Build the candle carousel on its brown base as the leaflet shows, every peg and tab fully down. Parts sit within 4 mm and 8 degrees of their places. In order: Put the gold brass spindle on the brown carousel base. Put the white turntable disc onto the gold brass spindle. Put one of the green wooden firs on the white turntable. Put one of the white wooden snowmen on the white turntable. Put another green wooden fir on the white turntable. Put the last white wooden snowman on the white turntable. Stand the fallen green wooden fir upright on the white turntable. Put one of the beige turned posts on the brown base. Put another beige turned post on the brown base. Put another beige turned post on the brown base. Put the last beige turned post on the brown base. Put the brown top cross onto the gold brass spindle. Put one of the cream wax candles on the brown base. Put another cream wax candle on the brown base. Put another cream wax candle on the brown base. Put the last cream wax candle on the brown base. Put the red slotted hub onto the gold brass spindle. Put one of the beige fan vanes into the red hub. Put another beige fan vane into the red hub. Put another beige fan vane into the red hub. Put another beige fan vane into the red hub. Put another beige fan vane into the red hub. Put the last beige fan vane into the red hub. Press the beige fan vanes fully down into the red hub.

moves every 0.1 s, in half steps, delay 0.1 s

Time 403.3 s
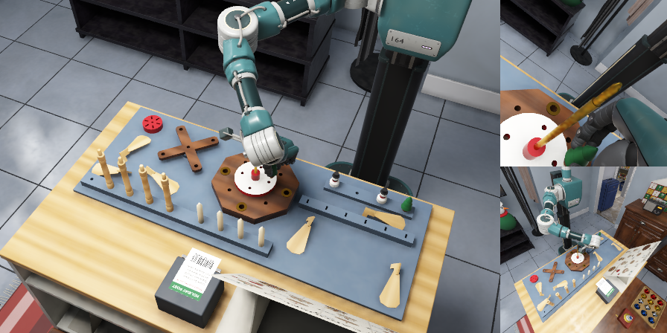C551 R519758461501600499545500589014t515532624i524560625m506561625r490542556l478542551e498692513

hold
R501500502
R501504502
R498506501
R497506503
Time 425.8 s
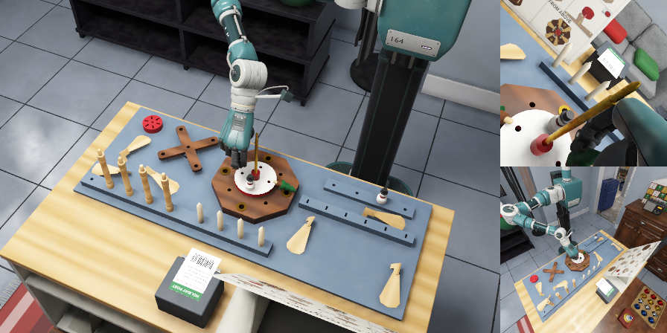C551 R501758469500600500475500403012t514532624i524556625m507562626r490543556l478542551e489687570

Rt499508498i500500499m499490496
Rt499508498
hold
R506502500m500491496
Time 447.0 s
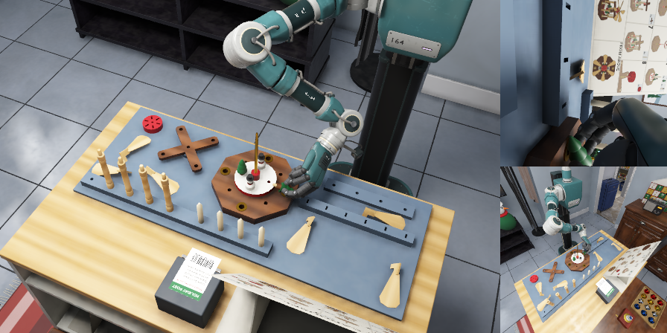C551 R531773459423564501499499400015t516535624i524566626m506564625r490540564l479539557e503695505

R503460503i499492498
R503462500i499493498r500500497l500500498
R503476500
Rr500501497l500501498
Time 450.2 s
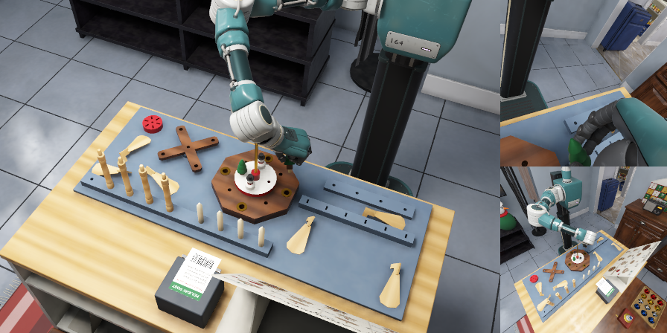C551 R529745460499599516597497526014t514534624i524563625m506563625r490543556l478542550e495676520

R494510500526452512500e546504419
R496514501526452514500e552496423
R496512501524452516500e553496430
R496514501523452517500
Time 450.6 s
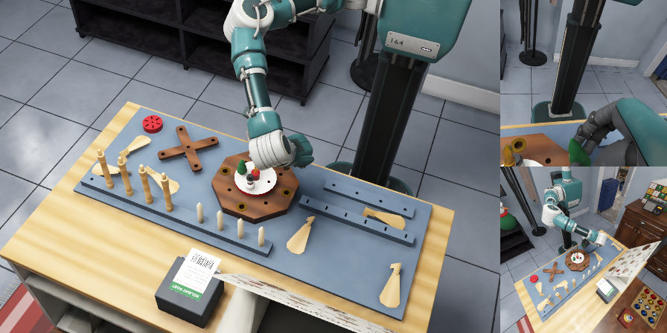C551 R527748460483594531582496557014t514534624i524563625m506563625r490543556l478542550e504677504

R497514503521452518500
R497514503520452520500
R497514503517452522500
R498516504515452524500e541500464
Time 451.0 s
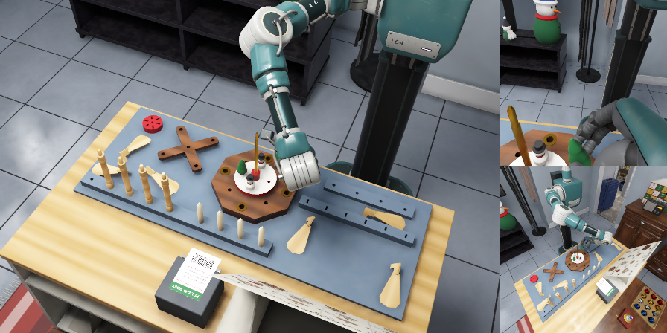C551 R524751461460585534558495582014t514534624i524563625m506563625r490543556l478542550e514678493

R497516505515452527500t502512496m500492496e540498467
R498516504512452526500e536502471
R497516505511452525500e533504474
R495516507511454525500e527510479
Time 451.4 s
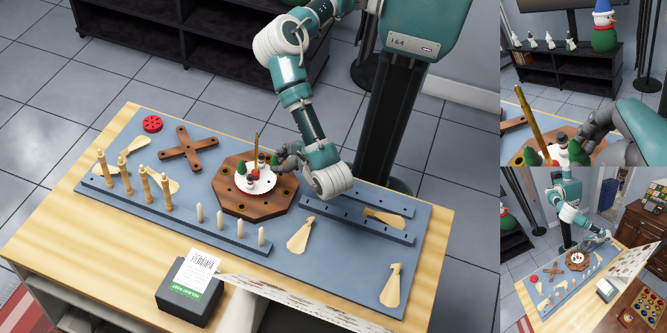C551 R522754461436573523527494596014t515534624i524563625m506563625r490543556l478542550e521678486

R497524505510460523500e519522486
R500532506507468517500
R501526504505480512500
R501512502
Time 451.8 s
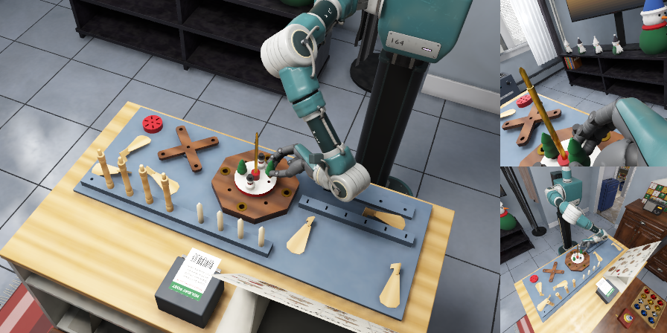C551 R520760462422562507501489599014t515534624i524563625m506562625r490543556l478542550e526682483

hold
hold
R504500502499500498500
R501512504498500491500
R498520507495500486500
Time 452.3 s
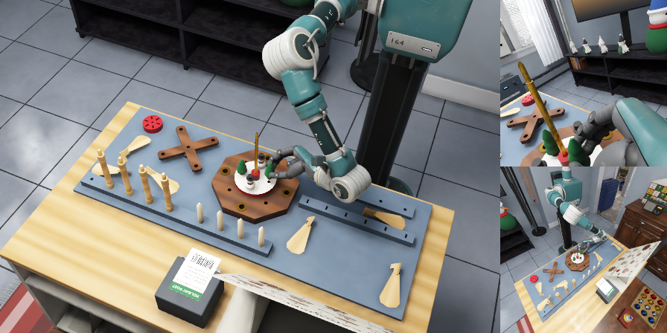C551 R520761462421561506499489599014t515534624i524563625m506562625r490543556l478542550e527683482

R497516505495500488500
R500506503
hold
hold
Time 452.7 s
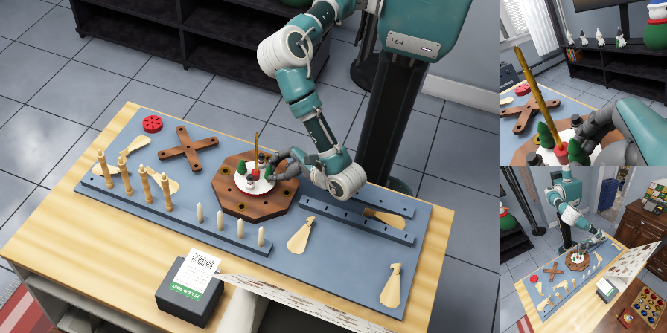C551 R520764462426567504499492600014t515534624i524563625m506562625r490543556l478542550e524683484

hold
R503500500
R503502500499500498500
R501504502
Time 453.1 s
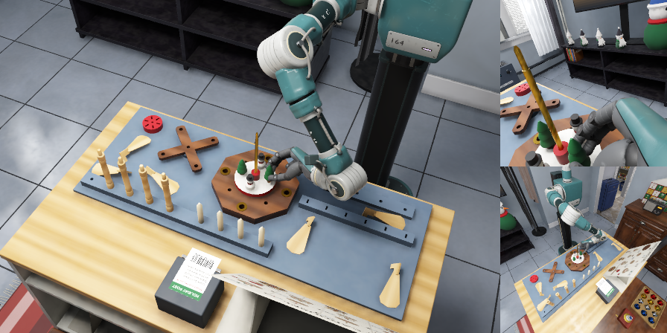C551 R520764462426567505499492600014t515534624i524563625m506562625r490543556l478542550e524683484

hold
R501502502
R501502502
R503502503
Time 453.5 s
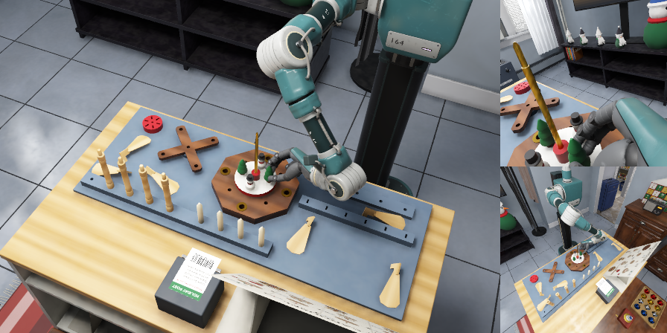C551 R520765462426568504499492600014t515534624i524563625m506562625r490543556l478542550e524684484

R503502503
R501504502
R503504500
R503506500
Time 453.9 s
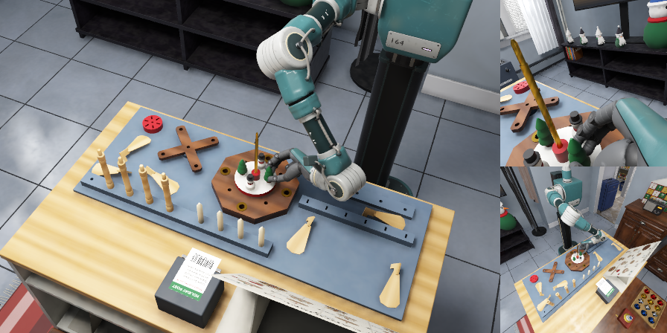C551 R520766463426568504499492600014t516534624i524563625m506562625r490543556l478542550e524684484

R503508500i498493498m500494498
R503508500
R501498502
hold
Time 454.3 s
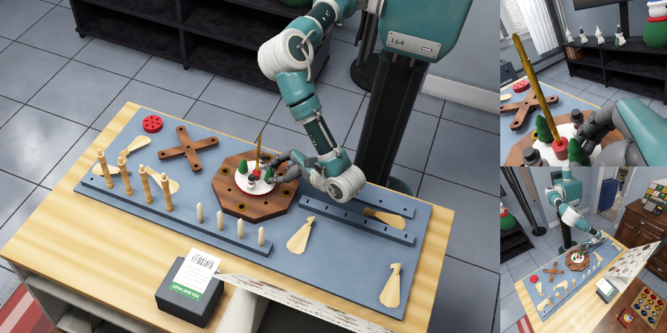C551 R520767462426567504499492600014t516534624i523563625m507562625r490543556l478542550e524685484

hold
hold
hold
hold
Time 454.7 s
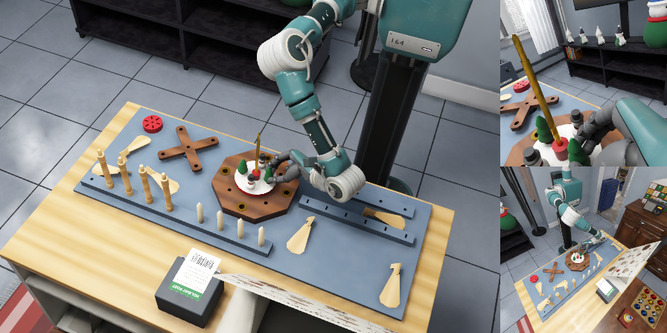C551 R520767463426567504499492600014t516534624i523563625m507562625r490543556l478542550e524685484

hold
R504500499503500503500
R507502499504500507500
R507504499504500507500
R503504500
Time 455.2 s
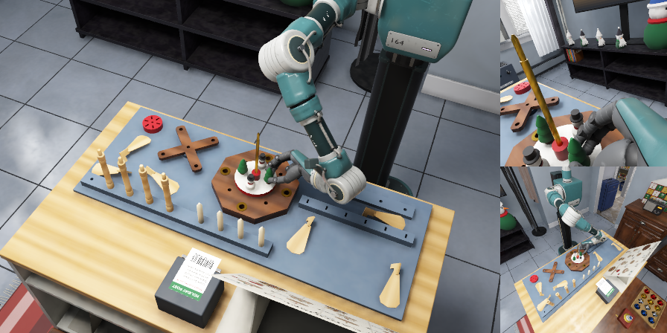C551 R520767462425566505499491600014t516534624i523563625m507563625r490543556l478542550e525686483

R501504502t499512496
R501506502
R501500502
R501498502
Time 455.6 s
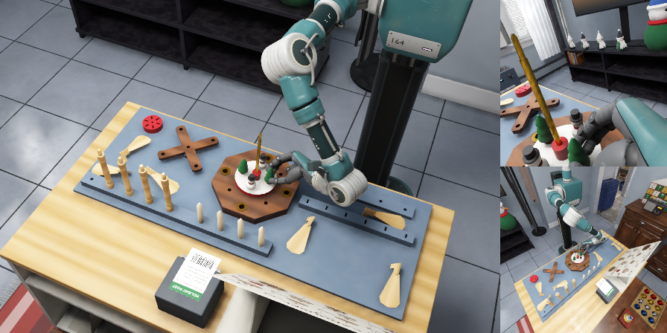C551 R520767462424564506499490599014t516534624i523563625m507563625r490543556l478542550e526687482

hold
hold
hold
hold
R498498501498500494500
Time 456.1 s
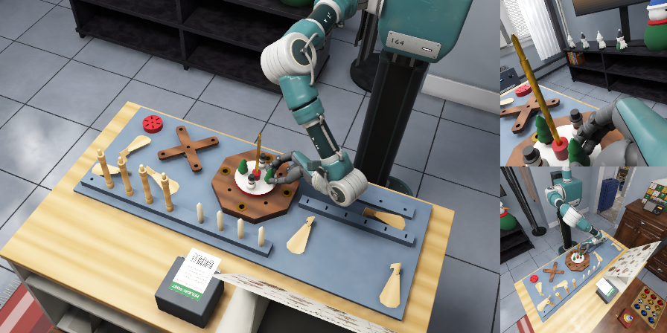C551 R520767462424565506499490599014t515534624i523563625m507563625r490543556l478542550e526687483

R497494503496500490500
R497494505496500490500
R500496506496500493500
R501498504
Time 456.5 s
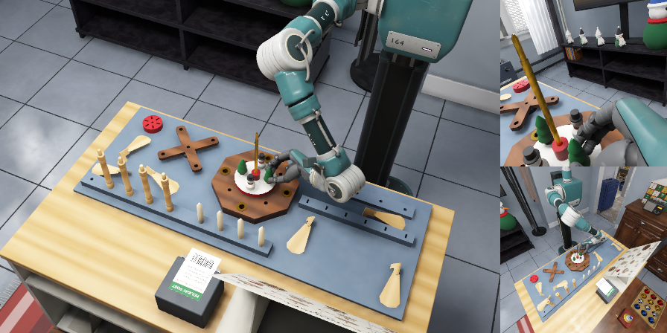C551 R520766463427569504499492600014t515534624i523563625m507563625r490543556l478542550e523685484

hold
hold
hold
R501494502
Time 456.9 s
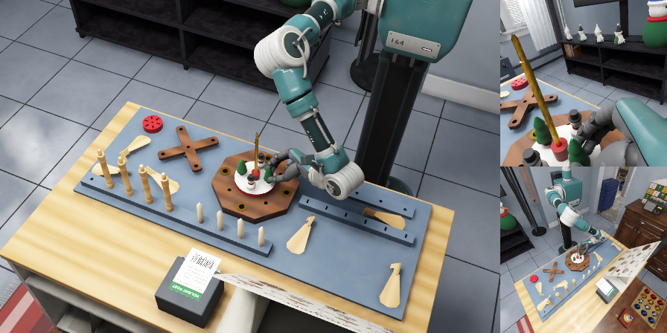C551 R520766463429570504498493600014t515534624i523563625m507563625r490543556l478542550e522684485

R500490503
hold
hold
hold
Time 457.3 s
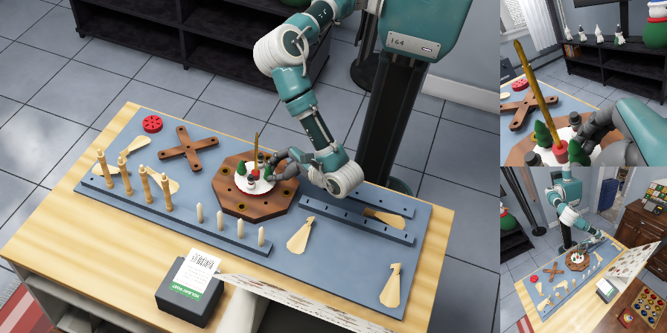C551 R519765463429570504498493600014t515534624i523563625m507563625r490543556l478542550e522683486

hold
R503502503500500503500
R503504503498500504500t502512496m499493497
R503504503
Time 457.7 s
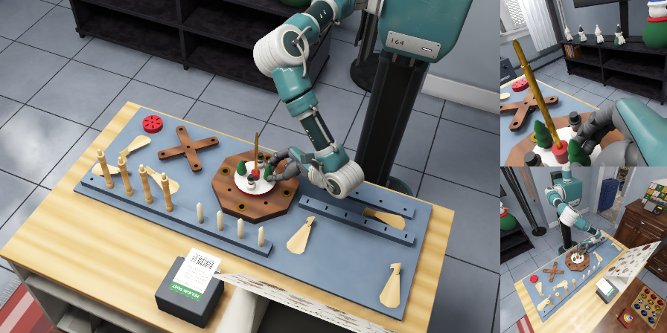C551 R519765463428569504499493600014t515534624i523563625m507563625r490543556l478542550e522684485

hold
R503502503
R501502502
R501504502
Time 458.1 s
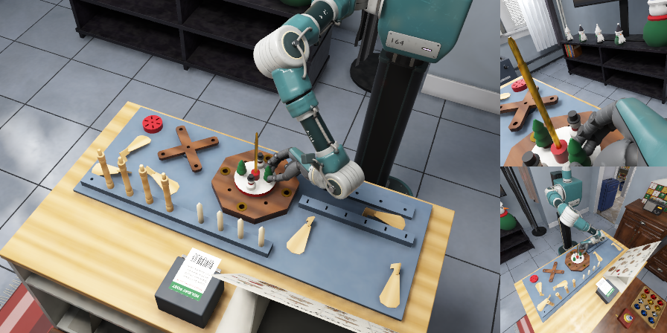C551 R519766464427569503499494600014t515533624i523563625m506562625r490543556l478542550e522684485

R501506502
R501498502
hold
hold
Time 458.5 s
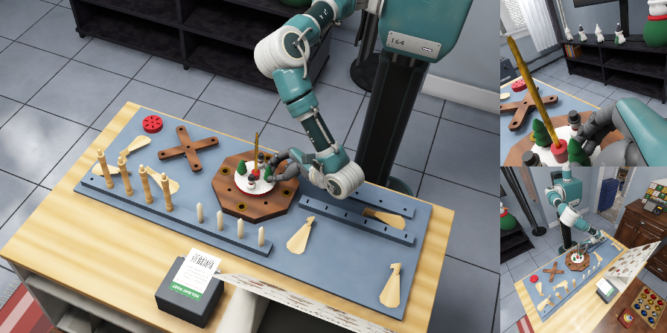C551 R519766464427569503499494600014t516533624i523563625m506562624r490543556l478542550e522685485

Rt500513496
hold
hold
hold
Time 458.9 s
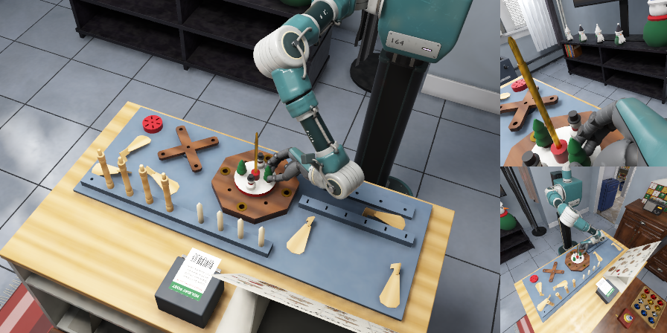C551 R519766464428569503499494600014t515533624i523563625m506562624r490543556l478542550e522684485

R503500500503500503500
R504502499504500507500
R507502499505502509500
R507502499505506509500
R506502498504512507500
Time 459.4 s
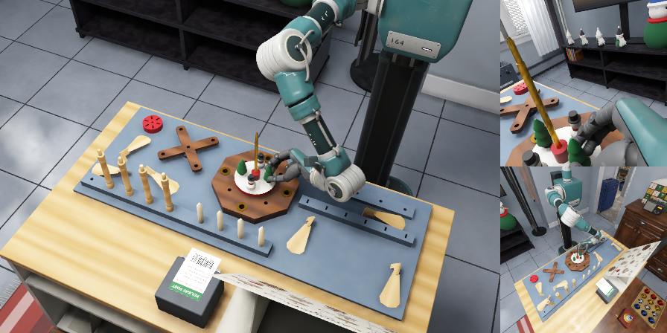C551 R520766463425566505499491600014t515533624i523563625m506562624r490543556l478542550e524686484

R506502498504514505500
R504502499501514502500t499513497
R503502500500512500500
R501500502500504500500
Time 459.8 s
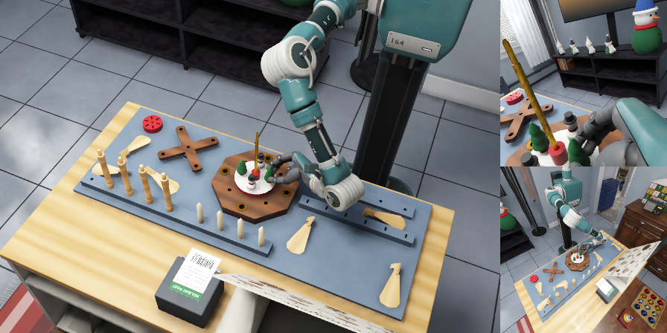C551 R520767463424563514509489599014t515533624i523563625m506562624r490543556l478542550e526689483

R500500503500494500500
R501502504500486500500
R501502504500482500500
R501500504500480500500
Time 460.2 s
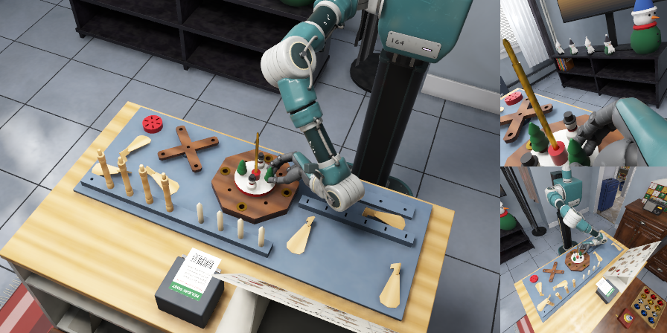C551 R520767463423563512507489599014t515533625i523563625m506562625r490543556l478542550e526689483

R500500503500480500500
R500502503500482500500
R500502503500484500500
R500500503500494500500
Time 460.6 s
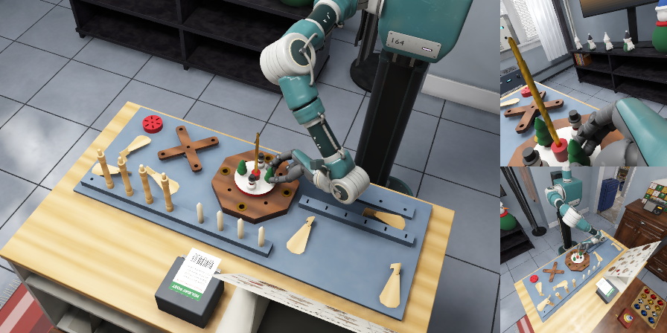C551 R520767463423563502493489599014t515533625i523563625m506562625r490543556l478542550e526687483

R500500500500506500500
R500502500498514501500
R500502500498514501500
R500500500500510500500
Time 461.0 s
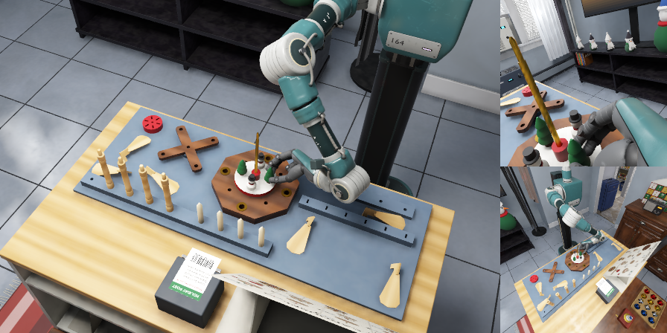C551 R520767463422563503495489599014t515533625i523563625m506562625r490543556l478542550e525688483

hold
hold
hold
hold
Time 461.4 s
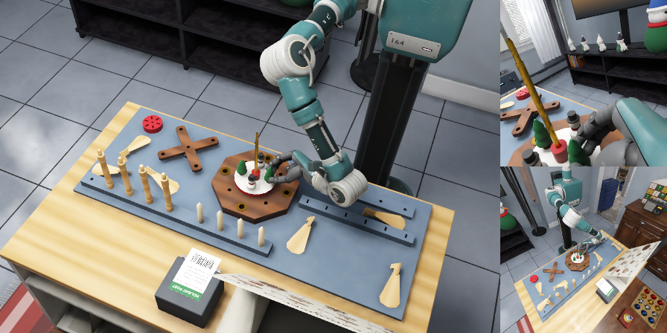C551 R520767463423563507500488599014t515533625i523563625m506562625r490543556l478542550e526688483

R503502503497498500500
hold
R501500502496500498500
R501500502496500498500
